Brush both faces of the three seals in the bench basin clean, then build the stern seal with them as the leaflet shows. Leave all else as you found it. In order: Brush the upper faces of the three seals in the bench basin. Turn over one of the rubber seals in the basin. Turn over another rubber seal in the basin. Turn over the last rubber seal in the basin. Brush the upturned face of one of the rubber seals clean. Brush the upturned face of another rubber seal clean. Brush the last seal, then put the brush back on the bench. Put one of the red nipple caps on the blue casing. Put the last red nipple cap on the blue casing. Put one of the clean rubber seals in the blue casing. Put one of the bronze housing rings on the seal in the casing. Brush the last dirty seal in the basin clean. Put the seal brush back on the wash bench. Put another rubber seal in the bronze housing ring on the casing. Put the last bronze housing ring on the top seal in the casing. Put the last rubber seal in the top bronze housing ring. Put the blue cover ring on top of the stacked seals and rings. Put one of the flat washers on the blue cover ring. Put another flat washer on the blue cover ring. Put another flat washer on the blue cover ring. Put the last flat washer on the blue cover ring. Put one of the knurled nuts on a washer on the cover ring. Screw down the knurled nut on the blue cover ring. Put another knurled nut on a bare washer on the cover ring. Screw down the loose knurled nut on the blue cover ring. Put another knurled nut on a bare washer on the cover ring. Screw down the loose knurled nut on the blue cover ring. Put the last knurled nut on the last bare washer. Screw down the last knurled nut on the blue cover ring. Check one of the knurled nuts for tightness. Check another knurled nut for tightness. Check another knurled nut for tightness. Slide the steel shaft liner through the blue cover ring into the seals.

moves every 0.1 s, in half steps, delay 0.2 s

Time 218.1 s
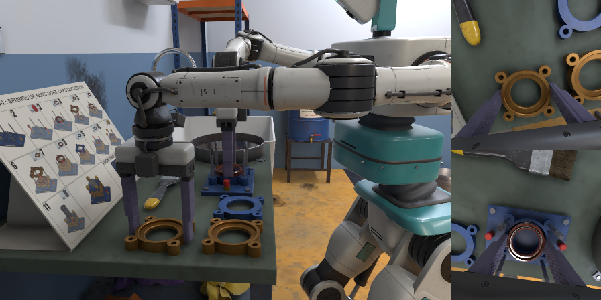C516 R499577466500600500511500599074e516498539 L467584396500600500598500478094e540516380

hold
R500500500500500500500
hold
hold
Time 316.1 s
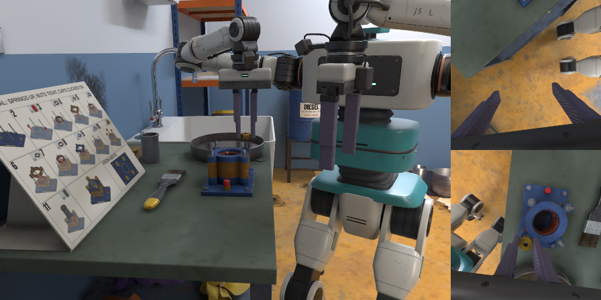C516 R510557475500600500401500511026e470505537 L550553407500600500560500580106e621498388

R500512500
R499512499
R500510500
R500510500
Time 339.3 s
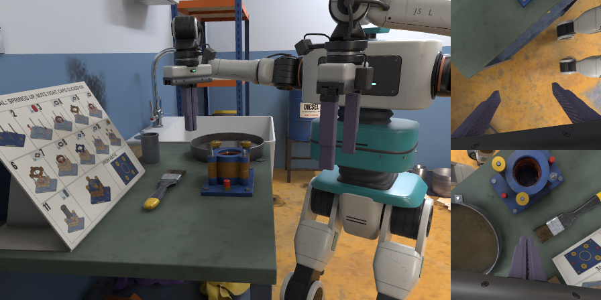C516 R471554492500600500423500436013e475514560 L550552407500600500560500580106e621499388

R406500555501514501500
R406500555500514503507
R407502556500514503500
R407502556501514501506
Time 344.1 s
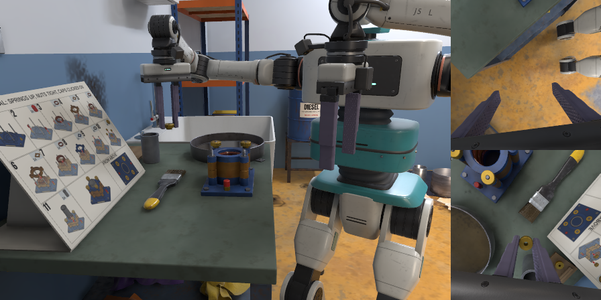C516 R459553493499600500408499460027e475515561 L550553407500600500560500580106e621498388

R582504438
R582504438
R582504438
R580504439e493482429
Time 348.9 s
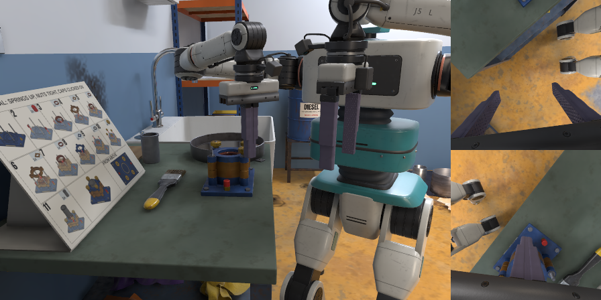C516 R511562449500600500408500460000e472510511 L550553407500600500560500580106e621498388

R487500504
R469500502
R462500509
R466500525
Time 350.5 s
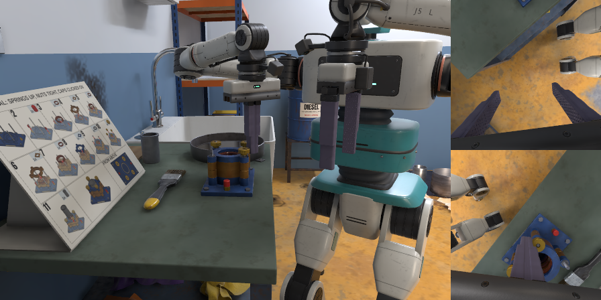C516 R514562457500600501409501459000e471509518 L550552407500600500560500580106e621498389

R457498472
R448498486
R456500503
R464500526
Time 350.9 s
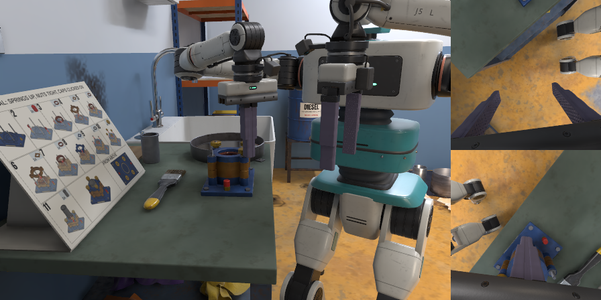C516 R509562449501600500409501460000e472510513 L550553407500600500560500580106e622498388

R472500546
R485500551
R502500542
R523500536
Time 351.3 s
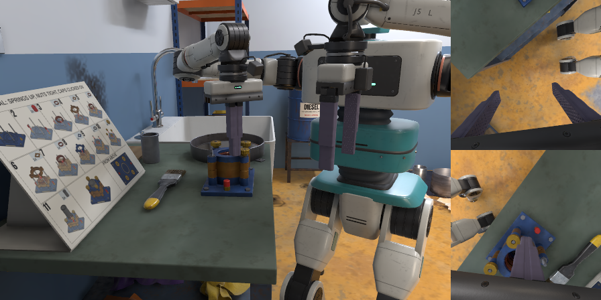C516 R502562454500600499408500460000e470511520 L550553407500600500560500580106e621499388

R542500526
R549500514
R545498498
R536498477
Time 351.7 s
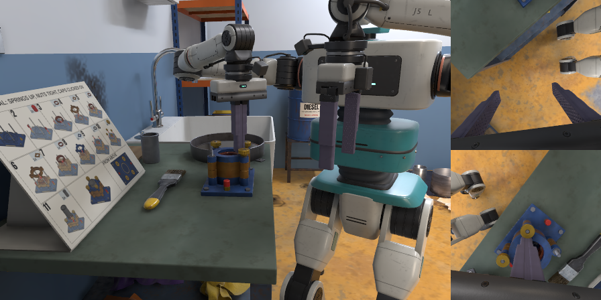C516 R507562461499600500408499460000e470511525 L550552407500600500560500580106e621499388

R526498455e509486455
R516498448e509486458
R499498456e508496468
R477498464
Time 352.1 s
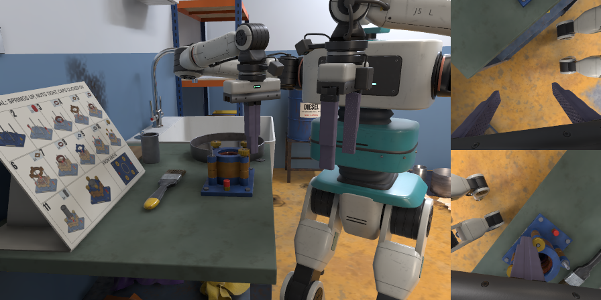C516 R514562457500600501409500460000e471509517 L550552407500600500560500580106e621498389

R457498472
R447498485
R455500502
R463500525
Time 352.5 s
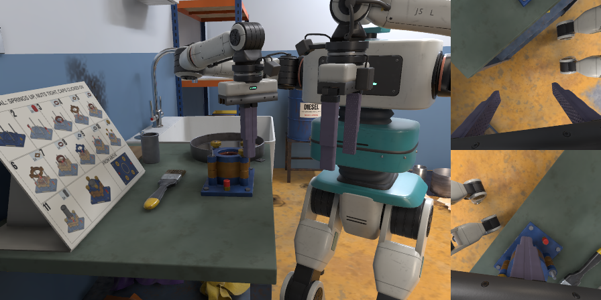C516 R510562449501600500409501460000e472509513 L550553407500600500560500580106e622498388

R474500545
R485500551
R499500545
R522500540
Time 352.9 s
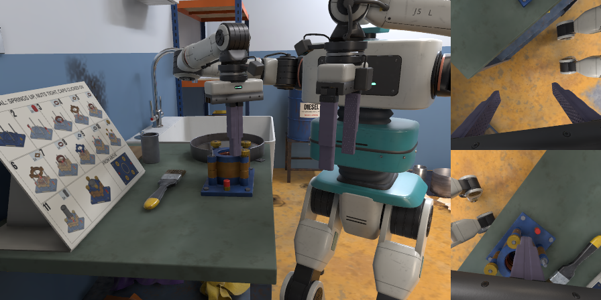C516 R502562454500600499408499460000e470510519 L550553407500600500560500580106e621498388

R529492536
R526478533
R526472527
R503484509
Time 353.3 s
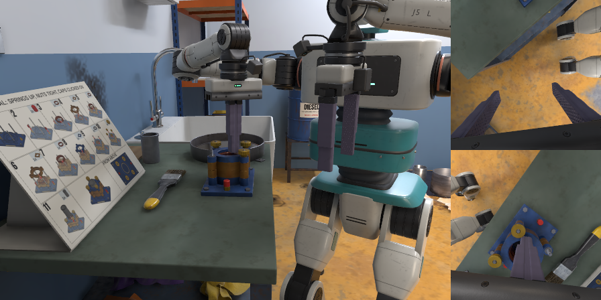C516 R504561460499600499408499461000e470510525 L549553407500600501560499580106e621498388

hold
hold
hold
R476466512500500500510
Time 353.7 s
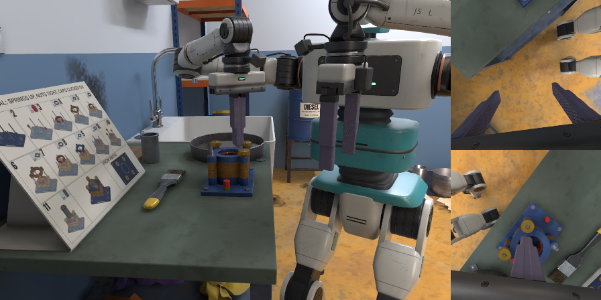C516 R505558462500600500408500460000e470509526 L550553407500600500560500580106e622498388

R450434526e502472542
R434430536499500499500e506464558
R429442541499500499516e507474562
R421456545
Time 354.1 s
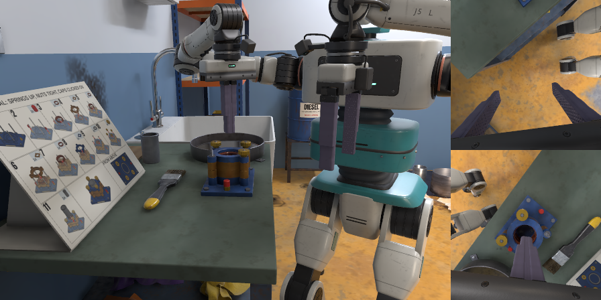C516 R498549466500600499408500460004e470506530 L550553407500600500560500580106e621498388

R416470548499500501506
R414480549499500501500e508506554
R413486551499500501504
R411494552499500501500
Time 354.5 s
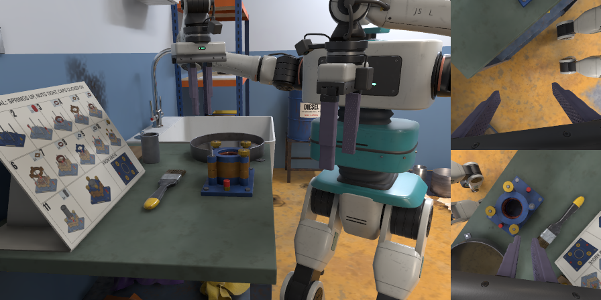C516 R480540476501600498409500460022e471505544 L550553407500600500560500580106e621499388

R411504552500500500503e508512537
R413512551500500500500e509510536
R413520548499500501503
R414530547499500501500
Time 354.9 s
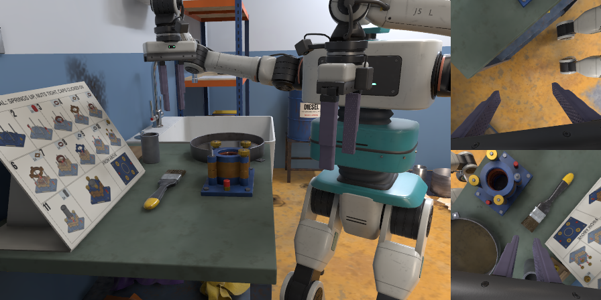C516 R461539488502600497409501459029e473507554 L550553407500600500560500580106e622499388

R414536547499500501500
R417544544499500501500
R420550541499500501505
R423556535499502501500
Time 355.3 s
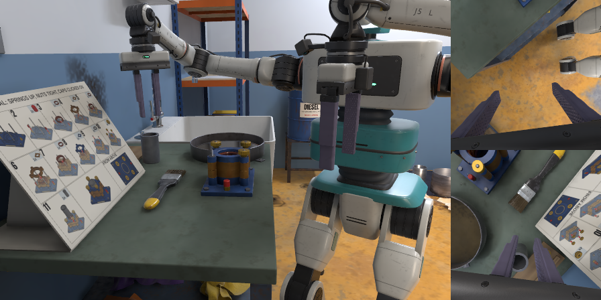C516 R442546499503600495409501459032e475510560 L550553407500600500560500580106e621499388

R427562528499502501500
R433566520499500501500
R442570512499500501505
R453574501499500501500
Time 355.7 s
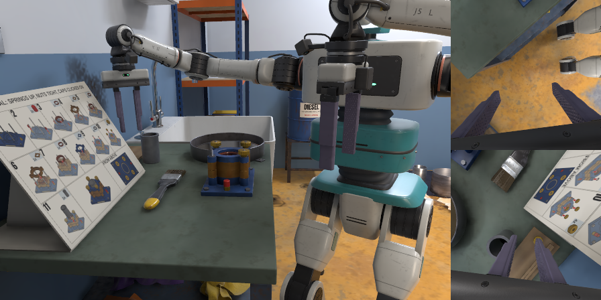C516 R425559506504600493408501460037e475513560 L550553407500600500560500580106e621499388

R466572491499500501500
R482546493
hold
hold
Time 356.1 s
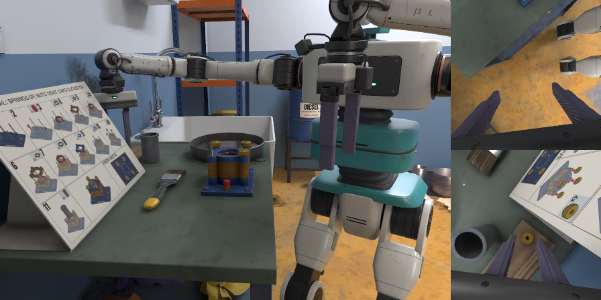C516 R416574507504600493409501460042e473516557 L550553407500600500560500580106e621499388

R500498497499500501500
R500504497
R501526499
R500546500e503502503
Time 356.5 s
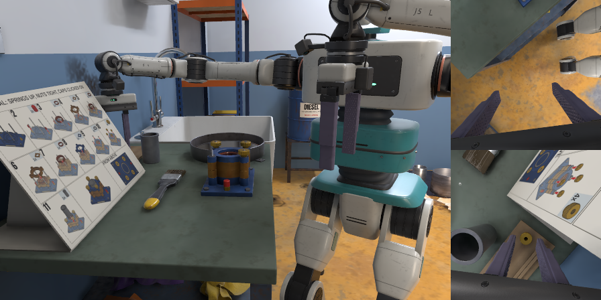C516 R416575506503600492409500459042e473516557 L550553407500600500560500580106e621499388

R499538501
R500516500
hold
hold
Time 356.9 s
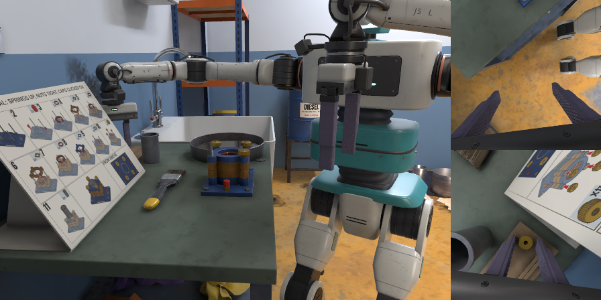C516 R416582506504600492409500459042e473517557 L550553407500600500560500580106e621499388

R500500500500500500460
R500500500500500500460
R500500500500500500460
R500500500500500500472
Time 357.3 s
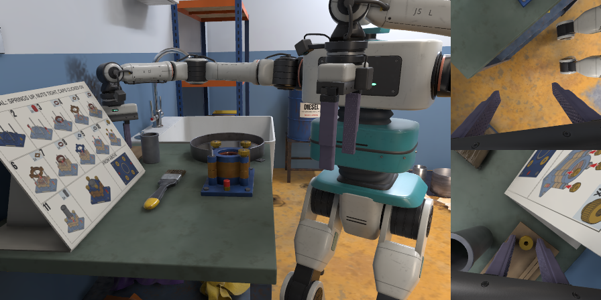C516 R416582506504600492409500459038e473517557 L550553407500600500560500580106e621499388

hold
hold
R501458501
R506418503
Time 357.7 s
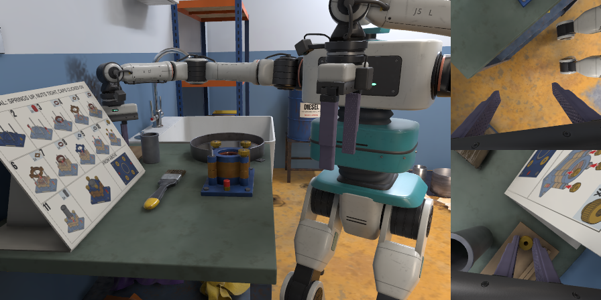C516 R416582506504600492409500459027e473517557 L550553407500600500560500580106e621499388

R520418503
R532436502
R545452495
R558460485
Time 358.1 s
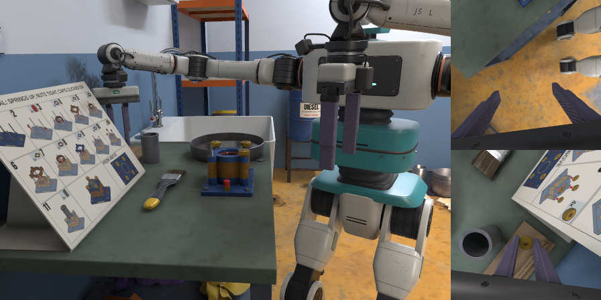C516 R419567507503600492409499460027e474515558 L550553407500600500560500580106e621499388

R568468476
R576474466
R583478456
R586482448
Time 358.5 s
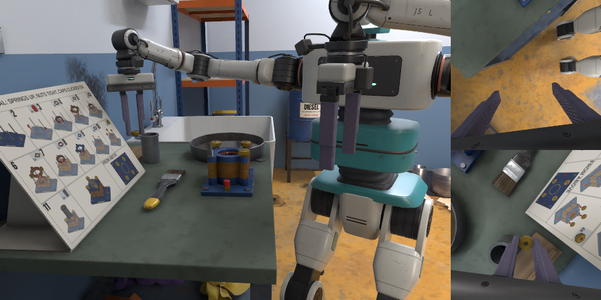C516 R432559503502600492409499460027e476514563 L550553407500600500560500580106e621499388

R587486444
R587490441
R585494438e491484473
R585498435e488482464
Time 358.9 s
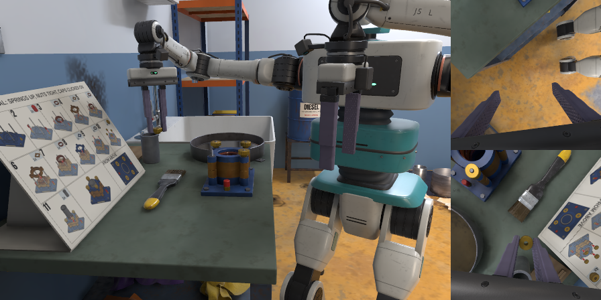C516 R451555492502600492409499460027e476514563 L550553407500600500560500580106e621499388

R582498432e487480455
R580500431
R578500428
R573502426
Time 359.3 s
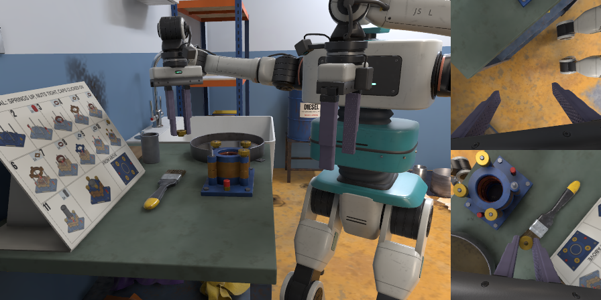C516 R469555477503600492409499460027e473510555 L550553407500600500560500580106e621498388

R569504428
R559504432
R535506458
R512508486
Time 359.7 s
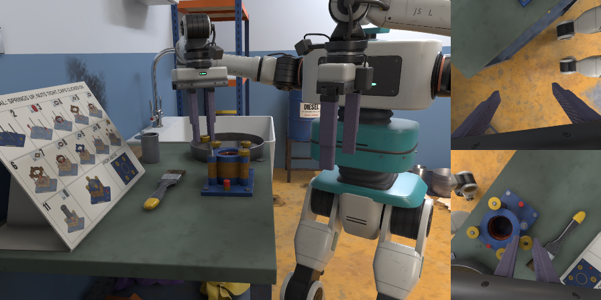C516 R485555461503600492409500459027e471506540 L550553407500600500560500580106e621499388

R500506500
hold
hold
hold
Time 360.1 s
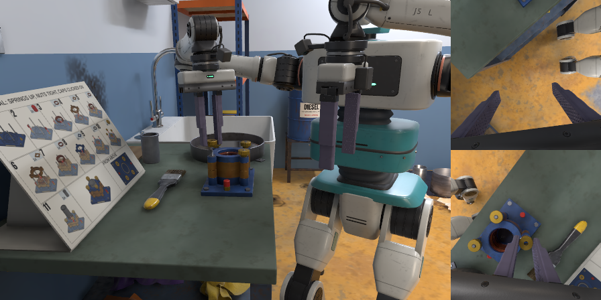C516 R488557458504600492409500460027e470506535 L550552407500600500560500580106e621499388

hold
R500502500
R500504500
R500508500
